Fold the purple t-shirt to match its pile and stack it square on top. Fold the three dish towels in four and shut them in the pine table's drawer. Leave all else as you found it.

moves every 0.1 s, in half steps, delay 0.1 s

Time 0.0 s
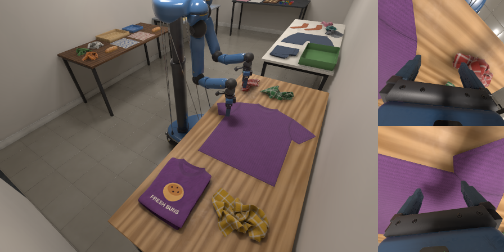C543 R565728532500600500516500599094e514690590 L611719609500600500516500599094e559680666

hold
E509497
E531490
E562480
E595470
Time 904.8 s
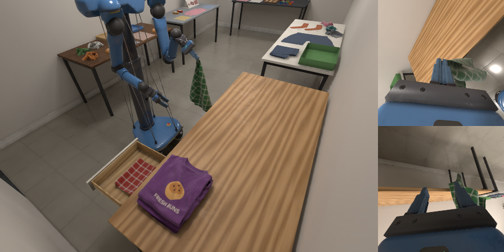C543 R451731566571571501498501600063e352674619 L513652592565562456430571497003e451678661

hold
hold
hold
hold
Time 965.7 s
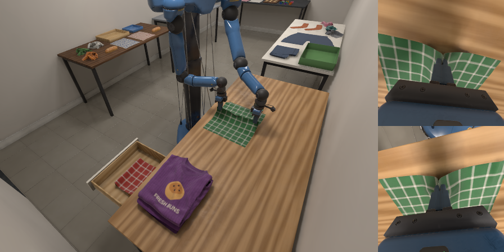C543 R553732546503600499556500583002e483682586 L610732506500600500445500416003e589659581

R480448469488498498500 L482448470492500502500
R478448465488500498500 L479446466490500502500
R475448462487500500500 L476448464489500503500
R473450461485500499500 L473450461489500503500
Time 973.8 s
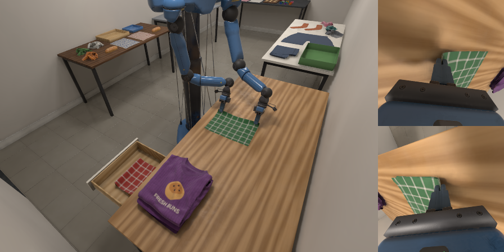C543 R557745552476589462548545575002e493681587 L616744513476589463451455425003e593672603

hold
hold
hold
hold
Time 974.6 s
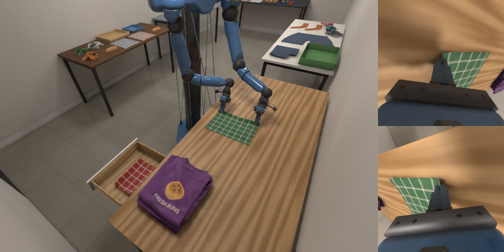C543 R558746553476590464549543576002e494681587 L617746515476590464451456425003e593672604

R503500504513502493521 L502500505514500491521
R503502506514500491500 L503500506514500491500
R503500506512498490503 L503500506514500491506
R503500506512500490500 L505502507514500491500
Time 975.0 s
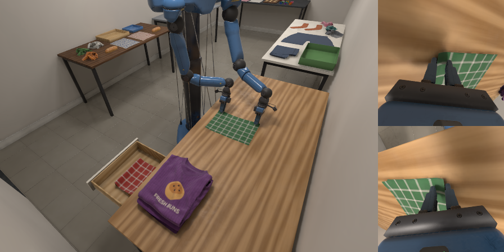C543 R559746554482594473551533579027e492681586 L618746516481594473448467421027e593671601

R506500510514500491500 L507500508512500490500
R510502515514500491500 L509500514512500490500
R513502518514500491503 L510502519514500491503
R512502520514500491500 L514502521514500491500
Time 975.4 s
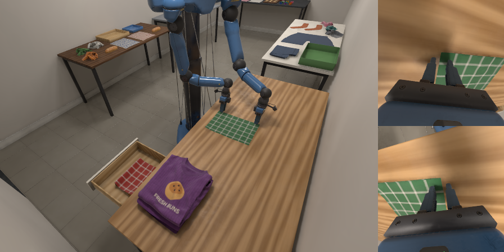C543 R560746557488598482553521582030e490681586 L619746519488598482446479418030e592670599

R511500522511500492500 L514500521511500492500
R512498520510500494500 L512498520510500494500
R511498517510500494500 L511498517510500494500
R509498514507500495500 L510498512507500495500
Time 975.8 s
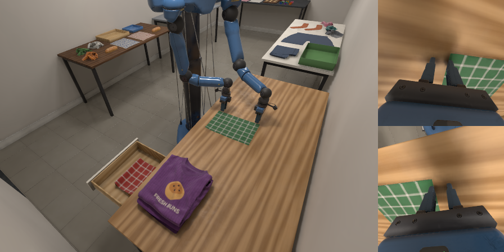C543 R563746562494599492554510583030e489681586 L623746523494599492445490417030e592670599

R504498509505500496500 L505498507505500496500
hold
hold
R500500500 L499500502
hold
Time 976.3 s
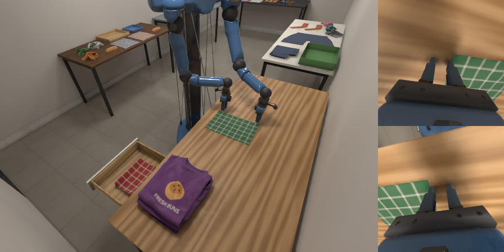C543 R564746563496600494554507584030e489681586 L623746525496600494445493417030e592670599

R500496500500500500503 L500496500502500501500
R497480494503496499500 L499480502505496498500
R492464485506492497506 L500464504506490497505
R490456472509484496500 L498456508507482495500
R487454461509476496505 L494454511509476496511
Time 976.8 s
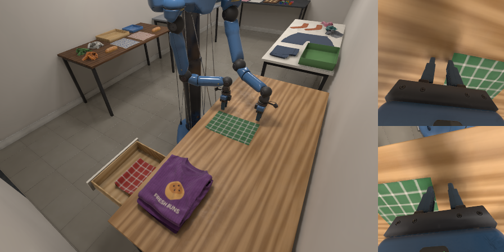C543 R563742561498600496552504585036e488681586 L623742525498600496448496415030e592670599

R484458449505472498500 L492458514505472498500
R482466440500468500505 L490466515502468501509
R483472434500464500500 L488474518500464500500
R482478432499464502505 L485478519500464500505
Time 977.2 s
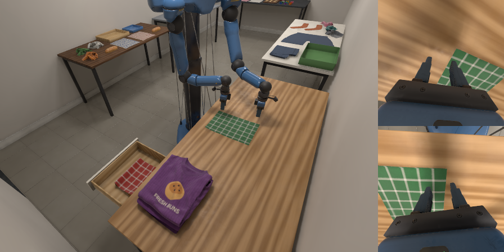C543 R559732549500600500529500596046e488681583 L621732528500600500471500404046e589672602

R485484431499466502500 L481484519502466501500
R489488435500466500506 L479488518502466501505
R492492439498464499500 L476492515500464500500
R495494441497464501505 L475494514500464500506
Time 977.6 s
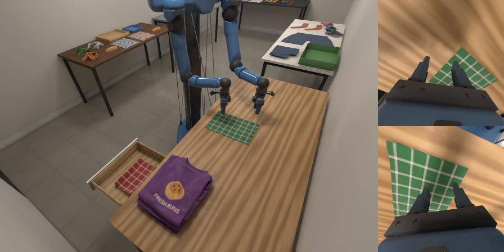C543 R556729534500600501502499600057e492680578 L617729532500600500499500400056e586675607

R499494443499464502500 L471496512500466500500
R501494444500464500505 L468496508500466500505
R502496445500466500500 L465496506500466500500
R504498446500466500505 L463498505502464501505
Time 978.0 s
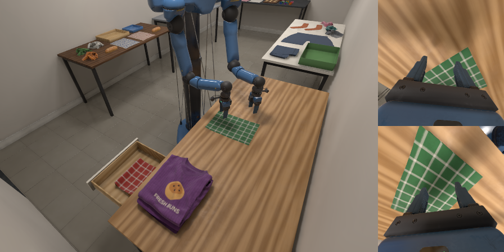C543 R556728521499600501474499597067e497678571 L610728535500600500526500403067e583677610

R507498449498464499500 L461500504502464501500
R508498455498464499506 L464498504500466500505
R508500455500466500500 L463498501500466500500
R509502457500466500505 L462502500500464500506
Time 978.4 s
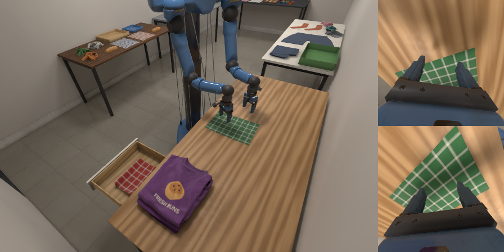C543 R558728509500600500449499586078e502675564 L602727535500600500551500414077e580677612

R510502460498464499500 L459504496500464500500
R511504463498464499505 L459506492500466500505
R513506464499466502500 L456506488499466502500
R512508465499468502500 L457506486499466502500
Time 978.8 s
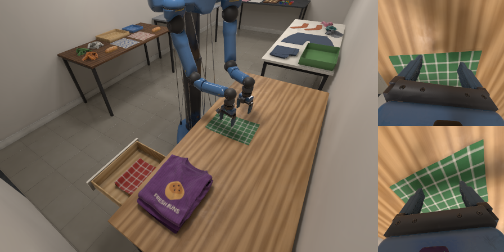C543 R560728501500600500430500571088e505673560 L594728535500600501570500429088e578678612

R510506473500474500500 L465506488500474500500
R508504484500482500500 L475506491500482500500
R504500493498490499500 L488502498500490500500
R501500498498496499503 L497500501500498500503
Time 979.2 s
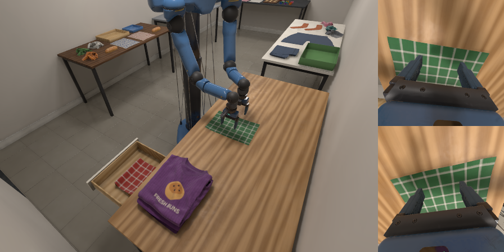C543 R562730495499600501417499556088e509669554 L586730532500600500583500445088e576677611

R499500502
hold
hold
hold
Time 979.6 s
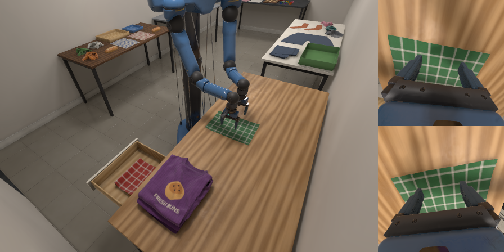C543 R562730495499600500416500554091e509669554 L586730532500600500584500445091e576677611

hold
R501510503 L498512499
R501524503501502498503 L498526499
R501538503 L499538497
R500546500 L499546497
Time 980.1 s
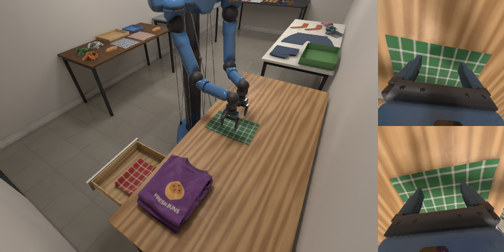C543 R562733495500600500416500555091e509669555 L586733532500600500584500445091e576677611

R500550500 L498550499
R499548502 L500548500
R499538502 L500538500
R502524501 L500524500
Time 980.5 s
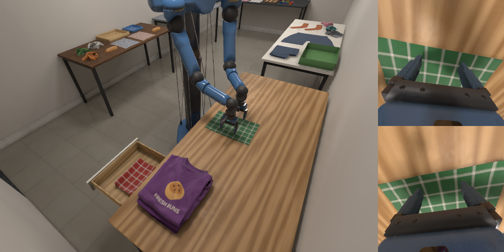C543 R562745496500600500417500555094e510668553 L586745531500600501584500445091e576677610

R502510501 L500510500
R500502500
hold
hold
L500500500
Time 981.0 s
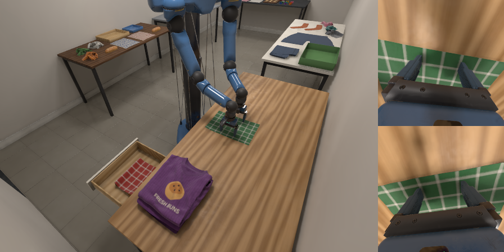C543 R562747496500600500417500555094e510668553 L586747531500600500584500445091e576677610

R499502502 L500504500
R499504502 L500506500
R500506500 L500508500
R500506500 L500508500
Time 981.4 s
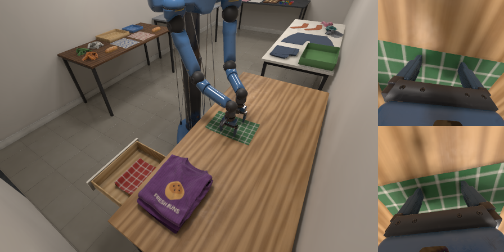C543 R562748496500600500417500555094e510668553 L586748531500600500584500445091e576677609

R500506500 L499508502499498502497
R500506500500500500493 L499508502499498502492
R500508500 L500508500500500500500
R500508500500500500493
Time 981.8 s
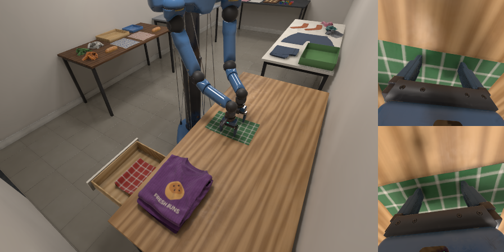C543 R562748496500600500417500555094e511668552 L586748531499600499584500446084e576677610

hold
hold
hold
hold
R500508500
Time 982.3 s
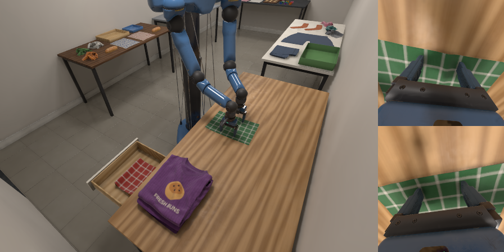C543 R562748496500600500417500555089e511668552 L586748531500600500584500446083e576677609

hold
L499510502
R500508500503500499494 L499510502500500500494
hold
L502508501
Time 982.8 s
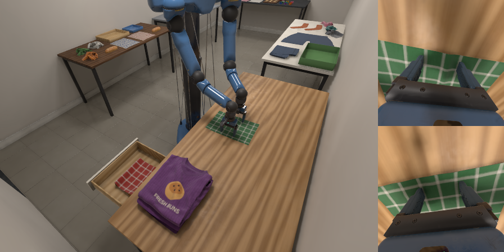C543 R562748496500600500417500555087e511667552 L586748531500600499584500446083e576677610

hold
hold
L499510502
R499508502500500500493 L499510502500500500494
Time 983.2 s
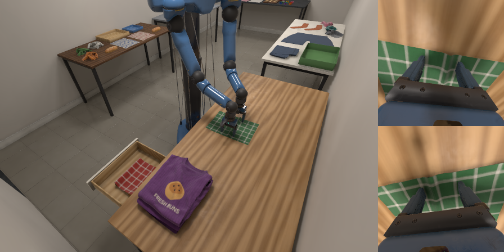C543 R562748496500600500417500555081e511667552 L586748531500600499584500446078e576677610

hold
R499508502500500500494 L502508501502500501494
hold
R500508500503500499494 L502510501501500498494
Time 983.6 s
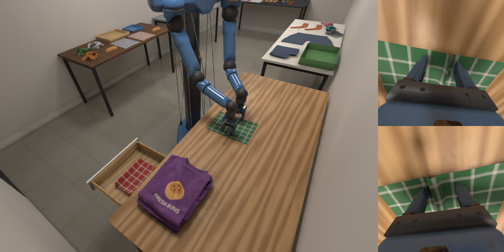C543 R562748496500600499417500555069e511668552 L586748531499600500584501446066e576677609

hold
R498508499500500500494 L499508502500500500494
hold
R499510502500500500493 L502510501500500500494
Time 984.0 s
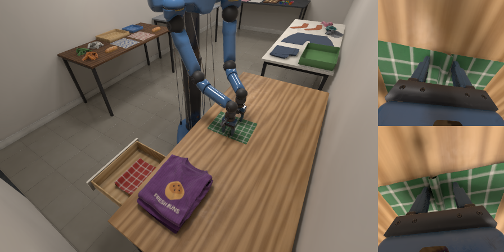C543 R562748496500600500417500555058e511667552 L586748531500600499584500446055e576677610

hold
R499508502503500499494 L502508501502500501494
hold
R500510500500500500494 L502510501500500500494
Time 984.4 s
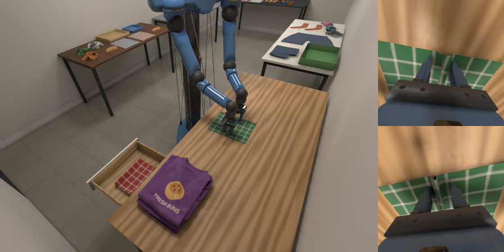C543 R562748496500600500417500555046e511667552 L586748531499600500584500446044e576677609

hold
R497510501502500501493 L498508504500500500493
hold
R499510502501500498493 L502510501503500499494
